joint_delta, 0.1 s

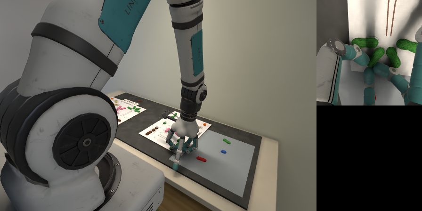R joints 2 31 125 9 28 44, 464 4 16, -5 7 -100, 59 -80 -9, 12, tips 0 -14 133, 108 -35 134, 8 12 133, -7 10 132, -108 -35 134. Torso joints 669. Base. Camera -16 -209 453, 74 51 -43, 58 -81 3

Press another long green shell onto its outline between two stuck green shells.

R500500500500500500498i500500500m500499499r500500500l500500500 B500500500
